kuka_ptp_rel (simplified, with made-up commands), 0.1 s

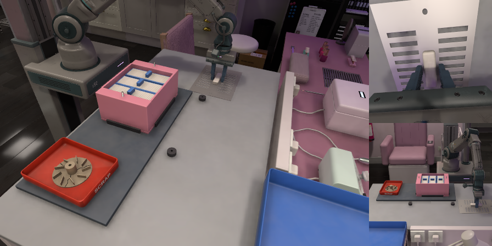R joints -26 48 -19 81 18 54 -88, 642 147 878, 0 0 -100, -100 0 0, 33. Torso joints 498. Base. Camera 803 -760 1399, -24 72 -65, 94 35 5

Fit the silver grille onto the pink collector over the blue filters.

PTP_REL {A1 -0.01, A2 0.09, A3 0.00, A4 -0.16, A5 0.00, A6 0.08, A7 0.05}
GRIP(0.0)
